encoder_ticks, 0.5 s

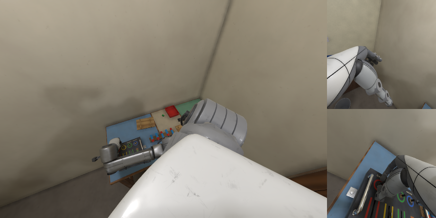R joints 14 14 -47 90 -18 -89 90, 542 -154 50, 0 -1 -100, 76 -65 0, 4, tips 17 36 122, 18 66 124, 7 47 80, -11 43 71. L joints -21 79 95 122 -75 98 -105, 280 418 757, 50 -55 -67, -80 -59 -11, 104, tips 9 10 133, 25 -112 135, 7 -113 135, -11 -113 131. Torso joints 906. Base. Head -58 47. Camera 95 -64 822, 36 -57 -74, -84 -54 0
2203,2207,1516,3077,1845,1031,3075,4,17,36,122,18,66,124,7,47,80,-11,43,71,1812,2948,3128,3434,1199,3163,853,104,9,10,133,25,-112,135,7,-113,135,-11,-113,131,906,0,0,2048,1394,2588

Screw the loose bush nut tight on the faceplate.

2237,2434,1398,3183,2054,1395,2730,4,17,36,122,18,66,124,7,46,79,-11,43,71,1812,2946,3126,3432,1198,3163,850,104,9,10,133,25,-112,135,7,-113,135,-11,-113,131,906,0,0,2048,1394,2588
